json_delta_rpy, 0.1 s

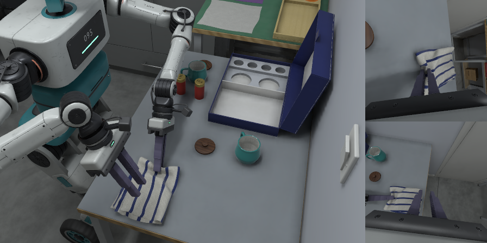R 451 -360 219, 42 1 -91, 0 -100 -1, 26. L 414 -157 20, 10 -62 -78, 0 -78 62, 10. Base. Camera 717 -773 945, -23 65 -72, 95 32 -1

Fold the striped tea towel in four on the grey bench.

{"left": {"position": {"x": 0.2, "y": -1.0, "z": 1.7}, "rotation": {"roll": 0.2, "pitch": -0.2, "yaw": 0.0}, "grip": 0.26}}
